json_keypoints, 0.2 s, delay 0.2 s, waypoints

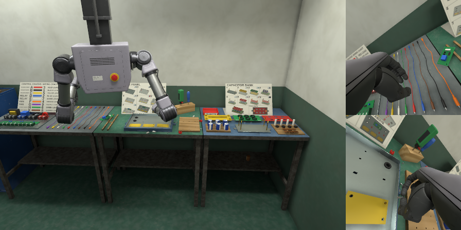R 288 -427 847, -3 -12 -99, 82 -57 4, 0, tips 16 37 108, 22 55 109, 5 44 68, -12 41 60, -27 39 55. L 460 309 1008, 0 0 -100, -100 0 0, 19, tips 15 -30 124, 22 -63 125, 5 -64 125, -12 -63 122, -32 -65 109. Base. Camera -1302 -136 1599, 90 -18 -40, -20 -98 -1
{"right": {"points": [292.0, -411.8, 966.1, 280.0, -420.9, 846.7, 296.4, -432.2, 847.5], "thumb": [15.6, 36.8, 108.3], "index": [21.6, 54.8, 109.3], "middle": [5.0, 43.9, 68.0], "ring": [-11.5, 41.4, 60.3], "little": [-27.3, 38.6, 54.6]}, "left": {"points": [460.0, 309.0, 1127.8, 440.4, 309.3, 1007.9, 478.9, 309.2, 1007.8], "thumb": [15.2, -30.0, 124.3], "index": [21.9, -63.4, 125.3], "middle": [5.0, -63.7, 125.5], "ring": [-12.2, -63.2, 121.8], "little": [-31.8, -64.8, 109.1]}, "base": [0.0, 0.0, 0.000]}

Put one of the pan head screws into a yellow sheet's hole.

{"right": {"points": [274.2, -361.7, 932.0, 257.6, -382.1, 814.5, 274.9, -392.7, 815.6], "thumb": [16.4, 39.7, 107.3], "index": [21.6, 52.9, 108.2], "middle": [5.0, 43.8, 67.3], "ring": [-11.4, 40.8, 60.2], "little": [-27.0, 37.4, 55.3]}, "left": {"points": [460.2, 308.9, 1127.7, 440.2, 309.2, 1007.7, 479.5, 309.1, 1007.6], "thumb": [14.9, -29.7, 124.6], "index": [22.0, -63.3, 125.3], "middle": [5.0, -62.8, 124.9], "ring": [-12.4, -62.5, 121.8], "little": [-31.6, -64.2, 109.4]}, "base": [-0.2, -0.1, 0.000]}
